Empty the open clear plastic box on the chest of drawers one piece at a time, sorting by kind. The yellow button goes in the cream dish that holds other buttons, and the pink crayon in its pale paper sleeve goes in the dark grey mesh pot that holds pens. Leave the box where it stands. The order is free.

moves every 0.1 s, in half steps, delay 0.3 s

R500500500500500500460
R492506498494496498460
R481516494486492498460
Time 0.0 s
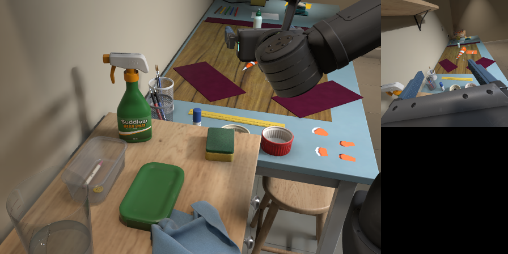C534 R533564434497514599600497503110

R471526491478488495460
R463532491473484494460
R462534488471482493460
R460536486468482494500
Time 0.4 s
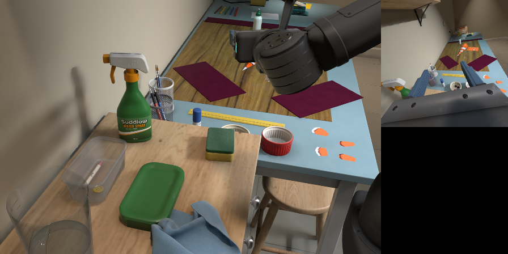C534 R529568433492523597600496509070

R460534486470482495500
R460534486468482494500
R460534486468482494500
R461536484468482494500
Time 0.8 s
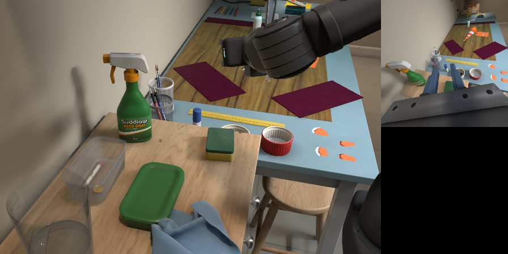C534 R521575430482545588597495523030

R459536483471482493500
R457534483471480493500
R456536480469480492500
R458534479469482492500
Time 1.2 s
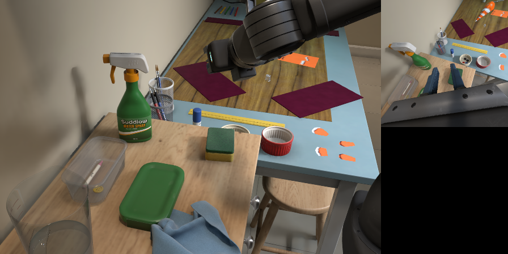C534 R512583427474564572593497537030

R452536479469482492500
R451536476471480493500
R442540471473480494500
R433540467475480492500
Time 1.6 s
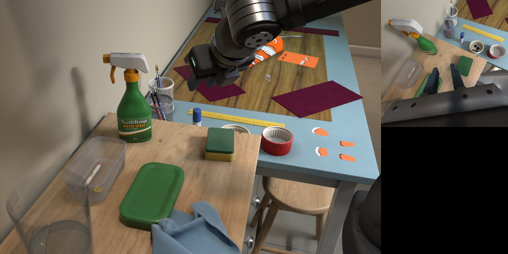C534 R502591423469580551587502549030

R425542464481480488500
R420542461486482485500
R419544458484484483500
R418546460483484480500
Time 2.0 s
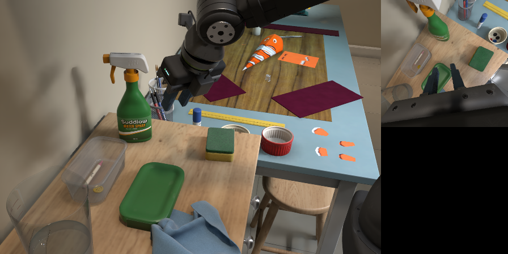C534 R488600416469590531579506561030

R418548460482484478500
R426544462480484475500
R431540466480486475500
R436538470482486478500
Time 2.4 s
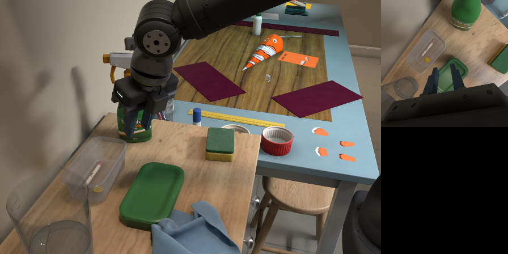C534 R470610407481597516572502570030

R451530476486490483500
R465520485491494489500
R480510492494496494500
hold
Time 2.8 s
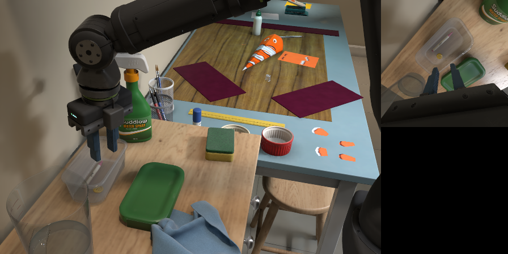C534 R456618400497600503565500576030

hold
hold
hold
hold
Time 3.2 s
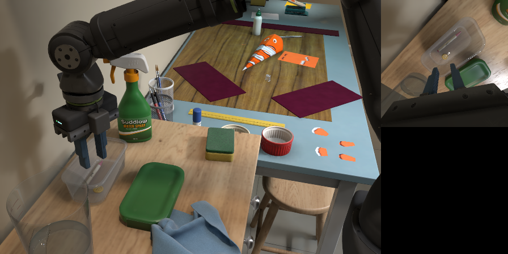C534 R454619399500600500563500577030

hold
R499526504500492500500
R496550507500486500500
R496564505500490500500
R500564500
R500554500
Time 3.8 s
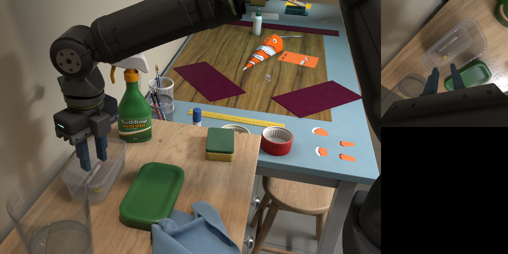C534 R453625400500600500559500581030

R500536500
R500528500
R500522500
R500512500
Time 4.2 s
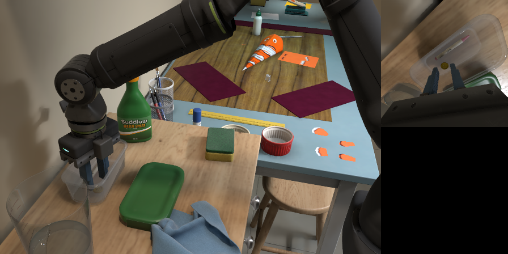C534 R453636400500600500558500582030

hold
hold
R500502500500500500496
hold
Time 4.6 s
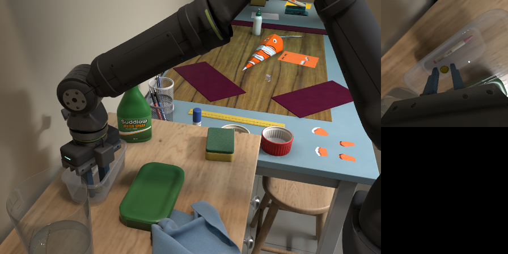C534 R453639400500600500558500582030

R500502500500500500496
hold
R500502500500500500496
hold
R500502500500500500496
hold
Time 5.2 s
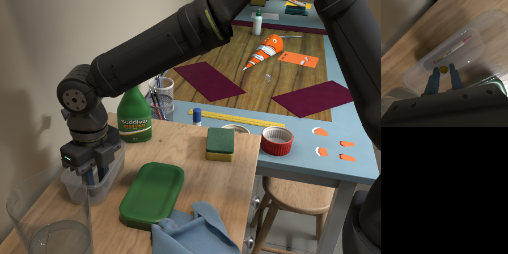C534 R453639400500600500558500582022

R501502498500500500496
R501502498500500500505
R500486500
R500458500
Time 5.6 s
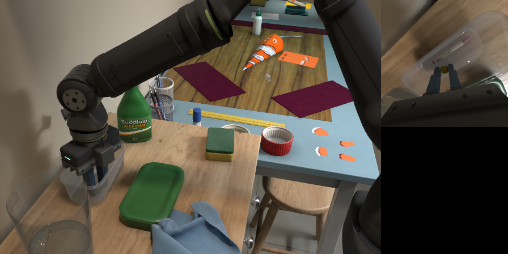C534 R453639400500600500558500582021

R502428501
R506414502499500502500
R526420512502506507500
R556440524503512516500
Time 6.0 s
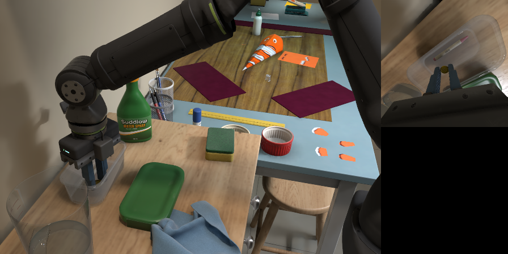C534 R453630400500600500558500582020

R578460533505516525500
R587474537506520527500
R589484544505520525500
R591492551506520521500
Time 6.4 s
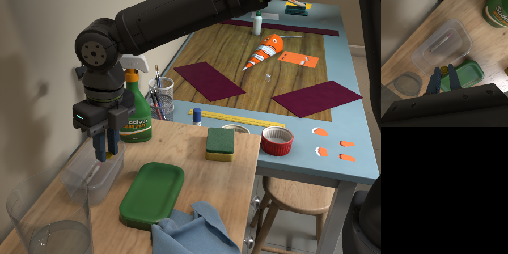C534 R464617405488599503564506577020

R589498557505522516500
R584504562505522512500
R584510568504522508500
R582514572503522503500
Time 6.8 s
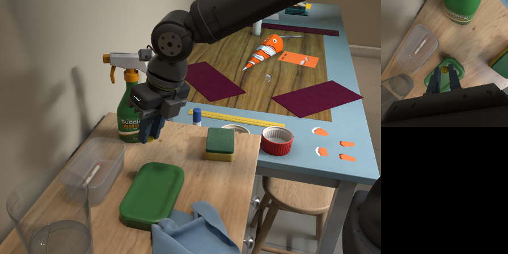C534 R484614416472596510573514566020

R577516574503520499500
R576520578503520499500
R572522577501522496500
R571524581499522496500
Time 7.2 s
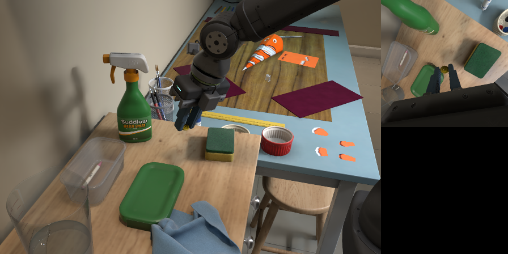C534 R502617431471594516583516554020

R567524581499522496500
R564524583499522496500
R561528586498522493500
R556532589496520492500
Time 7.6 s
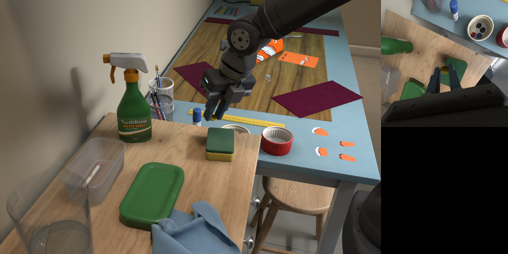C534 R517622448475595520591515540020

R550542589495520494500
R540556579497518495500
R528570565497514495500
R514580544499508496500
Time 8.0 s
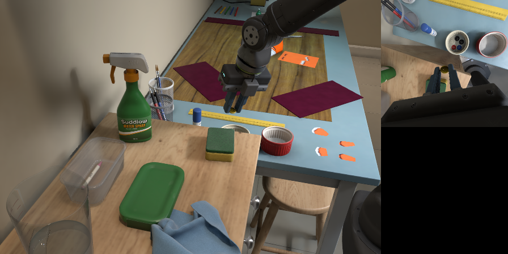C534 R530629467482596520596513525020

R502574528501504498500
R497558516
R498532506500500500500
hold
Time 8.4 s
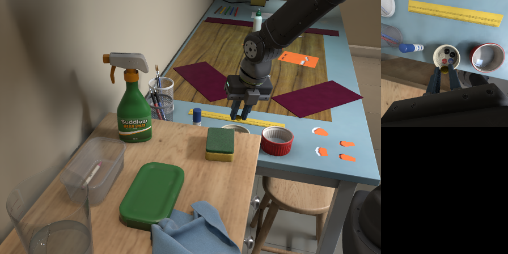C534 R534645477486597520598510517020

R498502499
hold
hold
hold
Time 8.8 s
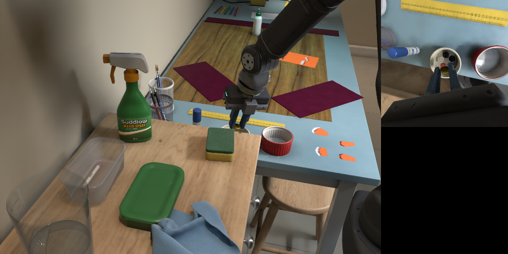C534 R534649478486597520598510517020

R498518506
R495538509
R493550510
R493548508
R496540507
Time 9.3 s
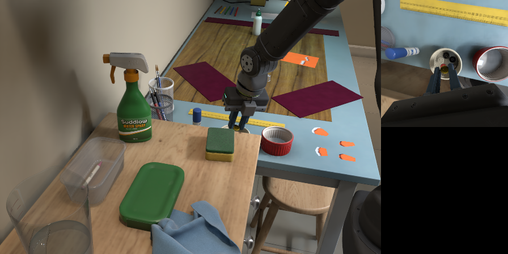C534 R533654479486597520598510517020

R496528505
R499514504
hold
hold
